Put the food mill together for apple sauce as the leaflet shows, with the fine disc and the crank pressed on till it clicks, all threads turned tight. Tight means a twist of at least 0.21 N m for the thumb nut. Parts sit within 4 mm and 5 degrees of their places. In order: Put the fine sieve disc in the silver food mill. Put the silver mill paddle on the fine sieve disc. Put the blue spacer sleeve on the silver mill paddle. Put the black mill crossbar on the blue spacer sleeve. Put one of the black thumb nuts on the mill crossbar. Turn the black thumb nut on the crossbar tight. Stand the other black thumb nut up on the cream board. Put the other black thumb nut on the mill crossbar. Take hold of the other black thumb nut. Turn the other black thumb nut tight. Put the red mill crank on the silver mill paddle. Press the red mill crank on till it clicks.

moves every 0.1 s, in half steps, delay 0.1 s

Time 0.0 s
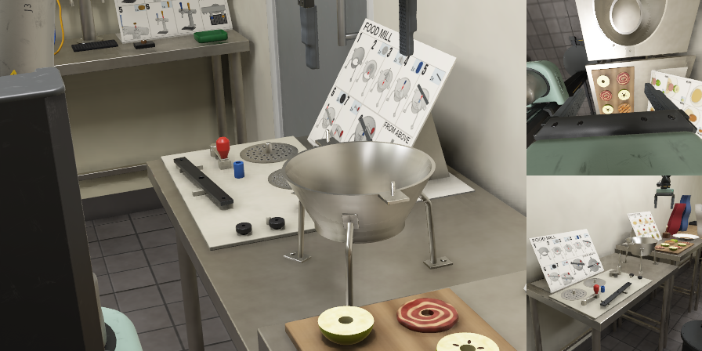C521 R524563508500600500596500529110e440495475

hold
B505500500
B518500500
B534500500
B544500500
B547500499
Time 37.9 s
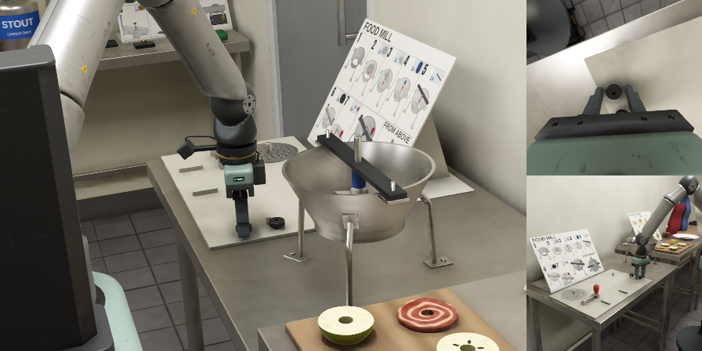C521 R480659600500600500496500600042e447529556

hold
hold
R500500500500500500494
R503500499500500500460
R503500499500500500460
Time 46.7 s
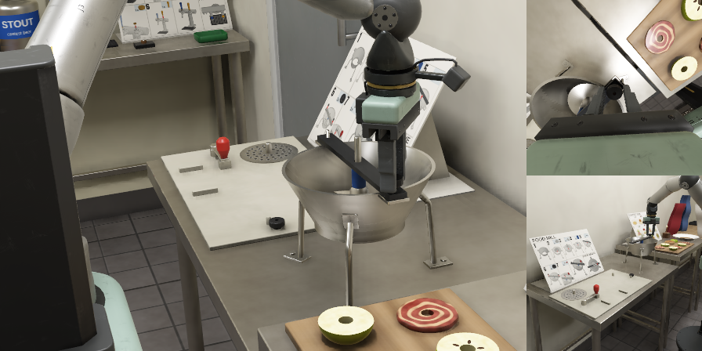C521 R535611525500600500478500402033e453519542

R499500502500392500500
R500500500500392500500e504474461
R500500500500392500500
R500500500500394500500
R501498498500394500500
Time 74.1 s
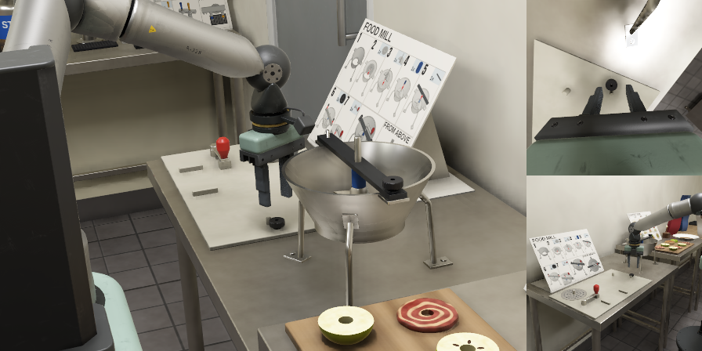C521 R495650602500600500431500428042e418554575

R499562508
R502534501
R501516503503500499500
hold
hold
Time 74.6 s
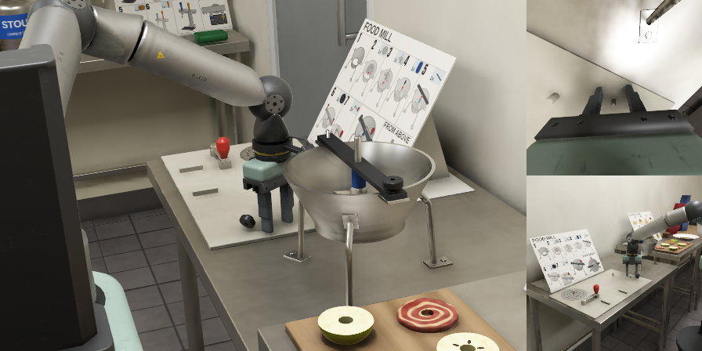C521 R495659604500600500433500426042e419558577

hold
hold
R495466502500494500500
R487436506500486500500
R474442507500476500500
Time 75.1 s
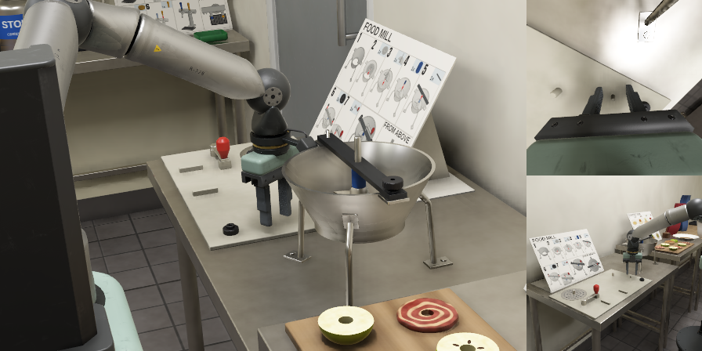C521 R493652604500600500436500423042e417553575

R462466509498466499500e466474487
R450484507498464499500e460480487
R440494500500464500500e457476484
R449506493500464500500e467478485
R463514490500464500500e480486490
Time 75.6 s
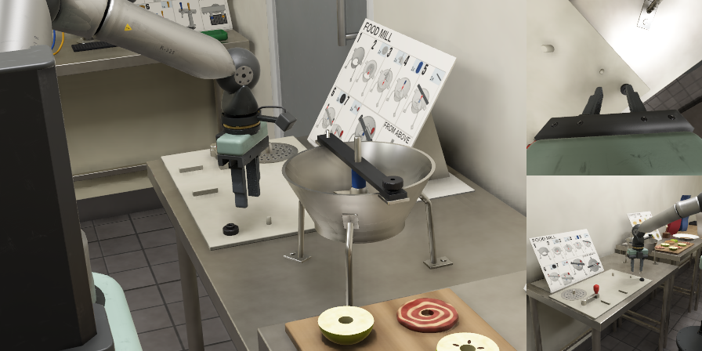C521 R480648605500600500466500406042e408546571

R472522489500464500500
R476528491500466500500
R483542494500476500500
R493552497500488500500
R496536499499496502500
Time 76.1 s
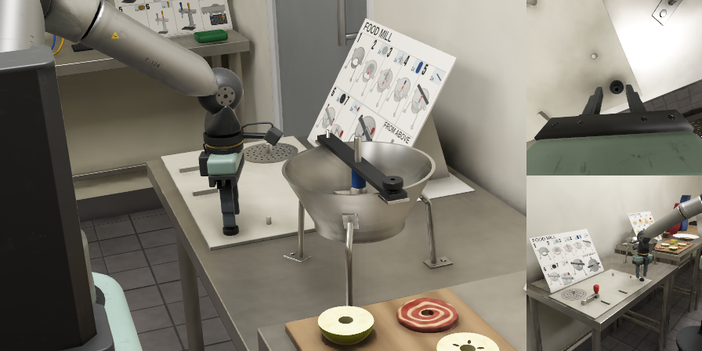C521 R475657603500600500491500400042e407547571

R498512499
R500500500500500500500
hold
R500494500
R500466500500494500500
R500438500500486500500e487468482
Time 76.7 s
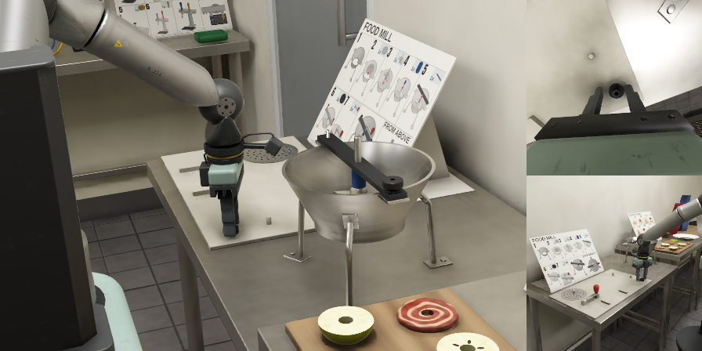C521 R474658602500600500492500400042e407546571

R500442500500476500500
R497462501500468500500
R497474501500466500500
R496480500498464499500
R494486500498464499500
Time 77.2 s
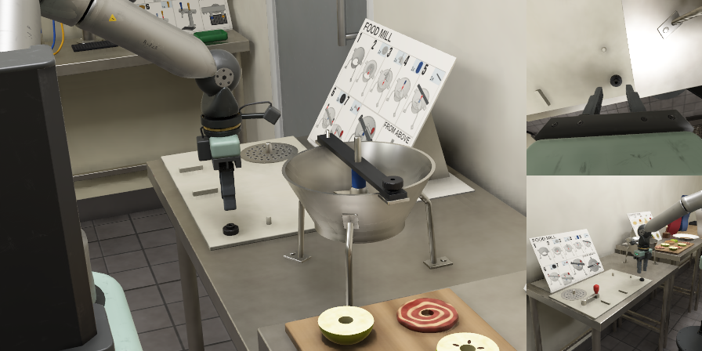C521 R474645603500600500519500402042e406538566

R492494499500464500500
R493498497500464500500
R495500496500464500500
R494504498500464500500e504494495
R494508498500464500500
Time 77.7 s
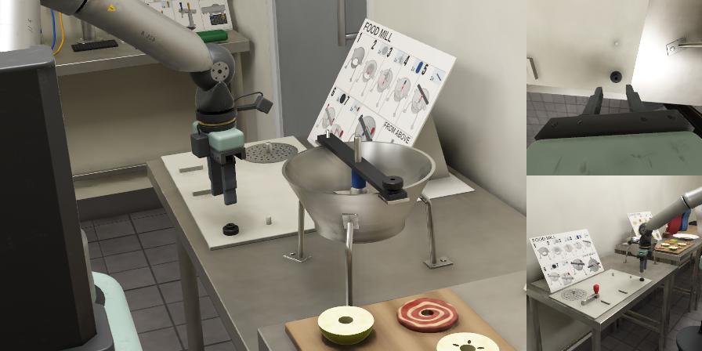C521 R472644602500600500552500415042e408534564

R498514499500464500500
R504520500500466500500
R506530500500466500500
R509538499500466500500
R506550500500478500500
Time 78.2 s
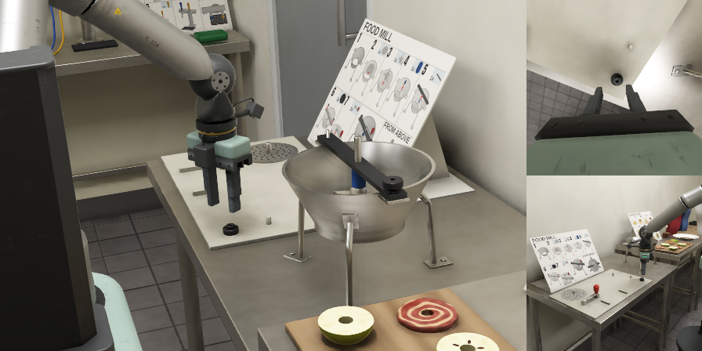C521 R473650602500600500578500437042e413535565

R502556501500490500500e513532522
R500536500
hold
hold
hold
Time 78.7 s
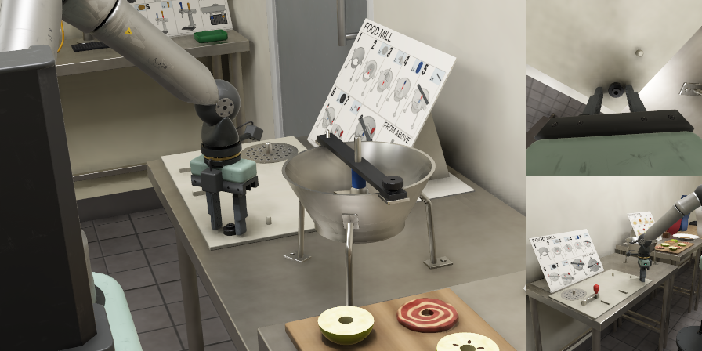C521 R473659602500600500583500444042e415540568

R501500496500500500494
R502500494500500500460
R501500496500500500460
R501500498500500500460
hold
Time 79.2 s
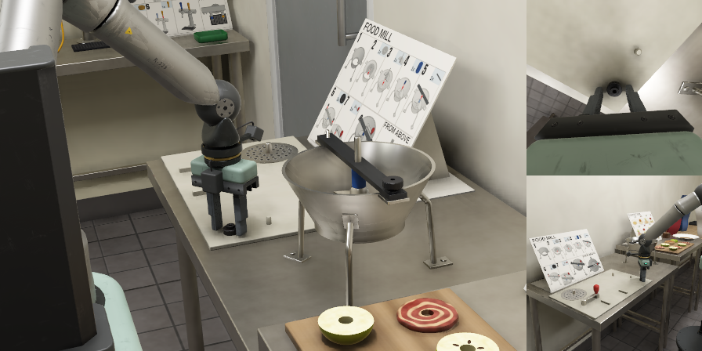C521 R474659601500600500583500444027e415539568

R500500500500502500473
hold
R500496500500498500500
R508468497500492500500
R517436494500486500500
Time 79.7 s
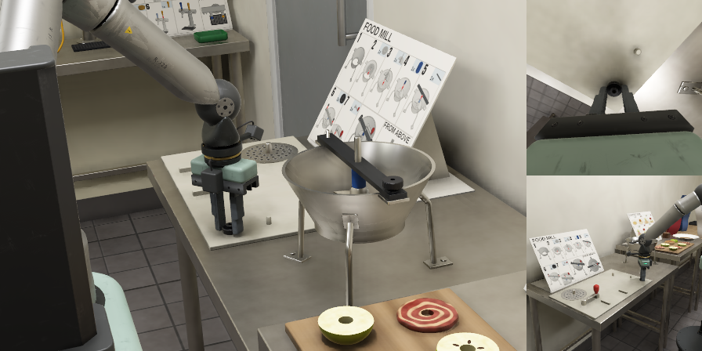C521 R474656601500600500584500445027e415537567

R528422489500478500500
R537422488500470500500e515460472
R542422486498466499500
R542424486498466499500
R545424483500466500500
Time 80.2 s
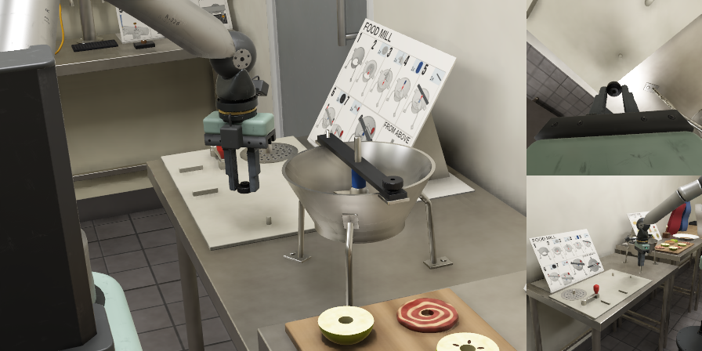C521 R484634598501600500596499471027e420526558

R547422479499466502500
R550422476500466500500
R555426474500468500500e527474470
R558428471500468500500
R561432470498466499500
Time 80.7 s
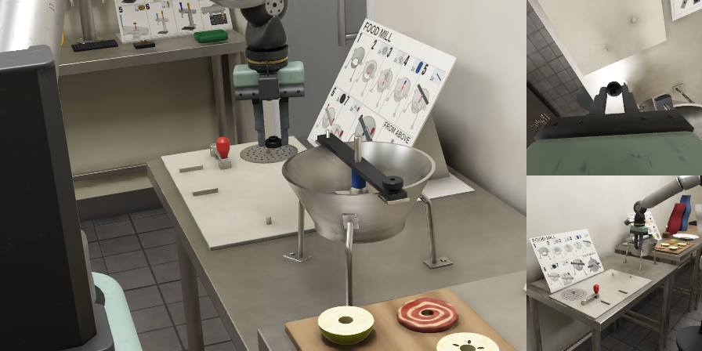C521 R499613591500600500600500503027e428517549

R560438472498466499500
R556450477500466500500
R550472481500466500500
R544494487500468500500
R534520494500472500500
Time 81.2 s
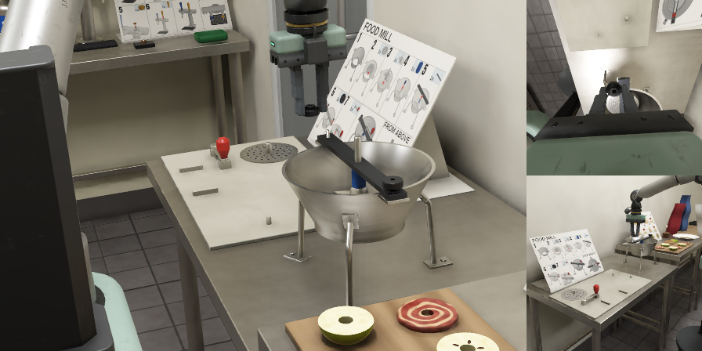C521 R514602585500600500594500535027e438515544

R526536495500478500500
R514526497501486498500
hold
hold
hold
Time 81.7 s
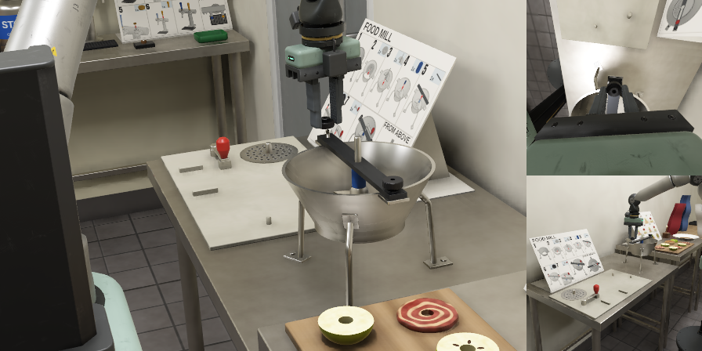C521 R517607584500600500589500546027e442516545

R488488508494494498500
R474476518487488495500
R464484522484480492500e457502518
R460502521481476488500e453506521
R459508523480474486500e452508518
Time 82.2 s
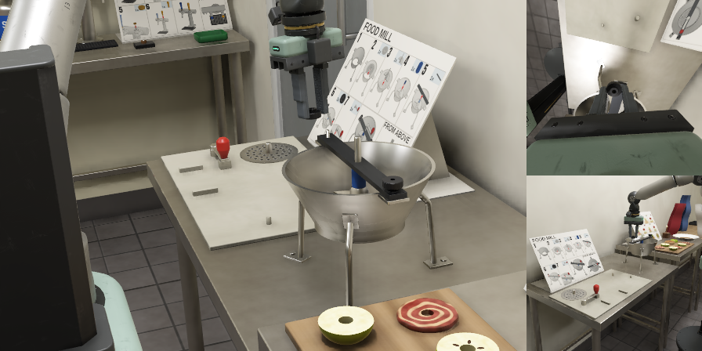C521 R510605588508599489582500558027e434517548

R461508524480474484500
R461508524480474484500
R461508524483474483500
R463510524484474481500
R463512524484474481500
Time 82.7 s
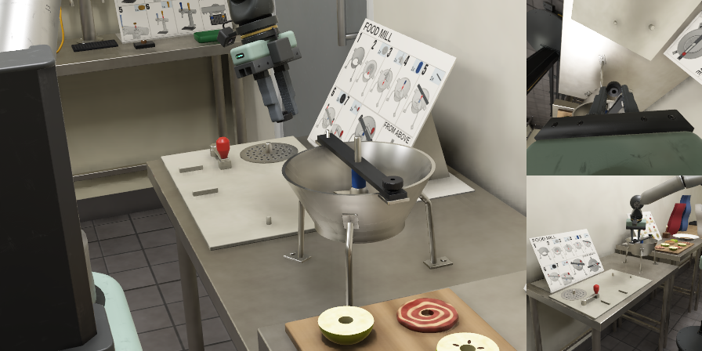C521 R499607595528593477564500577027e420519552

R465514523484474481500
R466516521486474480500
R468518522487474478500
R469518525487474478500
R470522523489476479500
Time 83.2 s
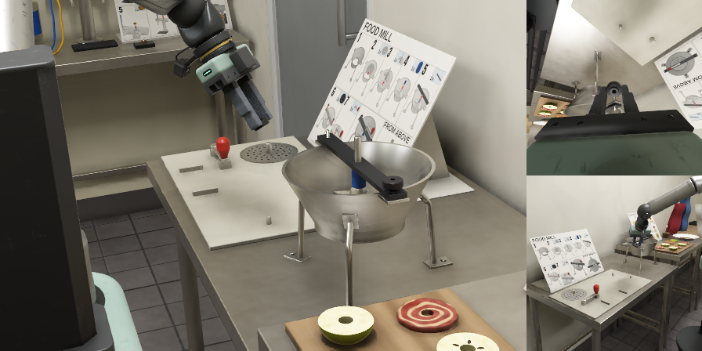C521 R490612601552582475543500590027e405524555

R471524521492476477500
R472526522492474476500e427540511
R472526523492474476500
R474528522493476474500
R475530520495476474500
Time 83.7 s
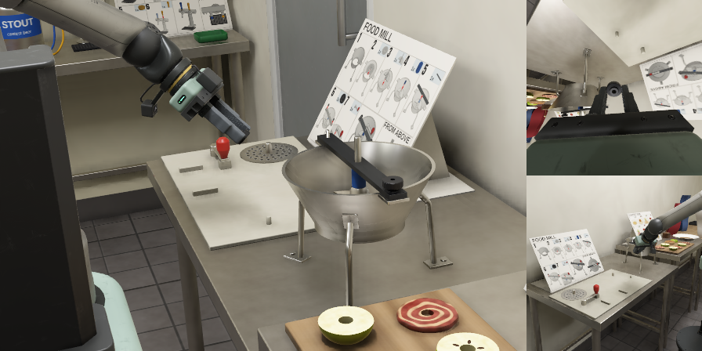C521 R482619607574565485520500598027e386536558

R474532522497474475500
R474530522497474473500
R472532523497474473500
R472530522499476474500
R474530522501476475500
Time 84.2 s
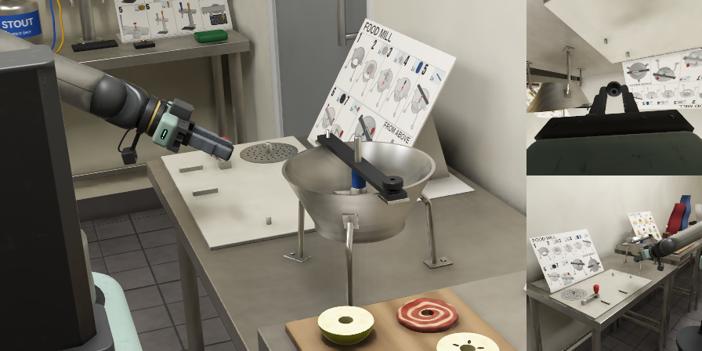C521 R475628613590544504496500600027e365557557

R472530523503474475500
R472534523504474474500
R473540520504478472500
R478550517507482471500
R484558513507486471500
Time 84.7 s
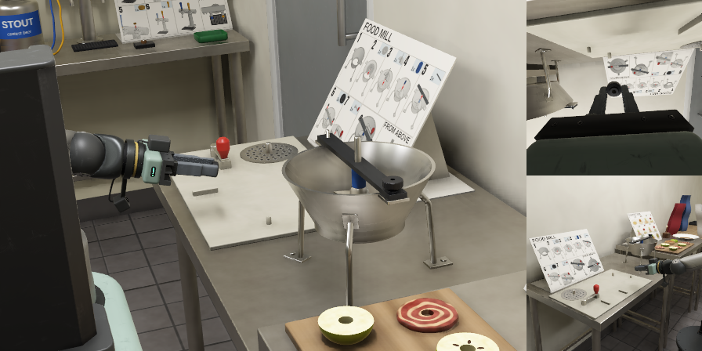C521 R467638619595520525474500597027e349592549

R493562506506492472500
R499564502507498477500
R500552500506500485500
R500538500503500493500e511554487
R500528500
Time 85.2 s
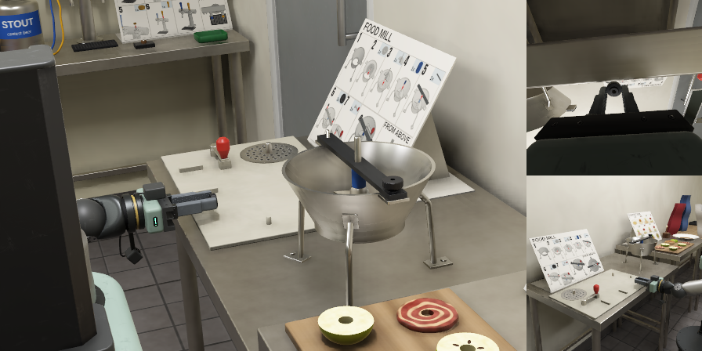C521 R467653620596500529471500596027e351621543

R500520500
R500510500
hold
hold
R500502500500500500515
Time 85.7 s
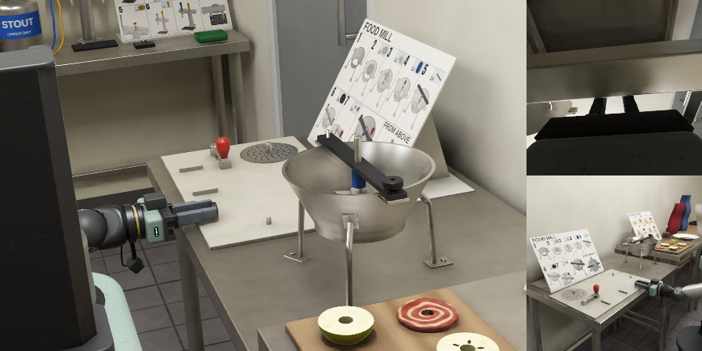C521 R467656620596500529471500596027e351623543

hold
hold
hold
R502498501497500507500
R502496501493500523500
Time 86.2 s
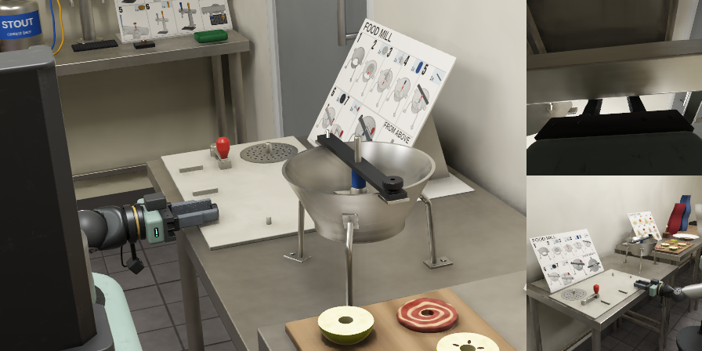C521 R467656620596502529471500596042e351621543

R502494501489500534500
R500496500490500537500
R500498500490500537500
R500498500488500536500
R503498499488500536500
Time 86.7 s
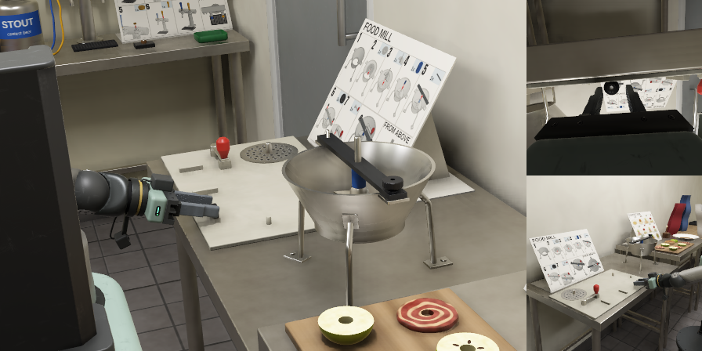C521 R467655620589537527471500596042e353589554

R503500499490500537500
R502500501489500539500
R500500500489500539500
R500500500490502537500
R500500500488500536500
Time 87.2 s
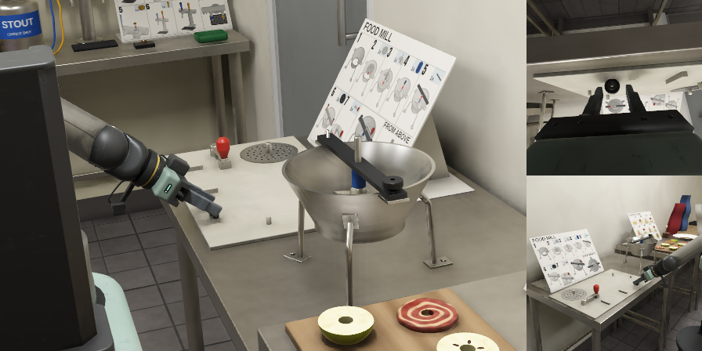C521 R467655620570568521471500596042e376554563

R502500501488500536500
R500500500490500537500
R498502499489500539500
R500502500489500539500
R500502500490500537500
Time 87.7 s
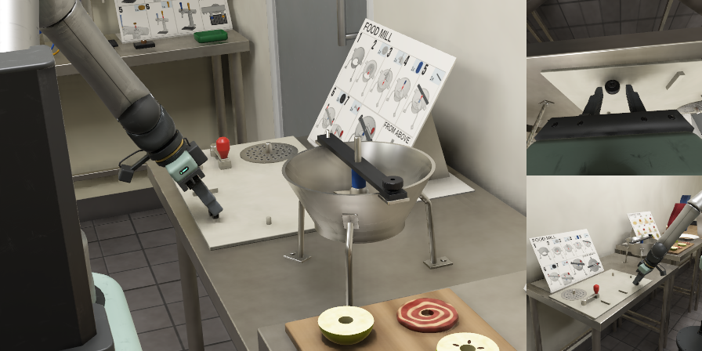C521 R467655620542590513471500596042e414532563

R498502499489500539500
R498502499488500538500e613494484
R501504498488500538500
R496506499489500539500
R499506497489502539500
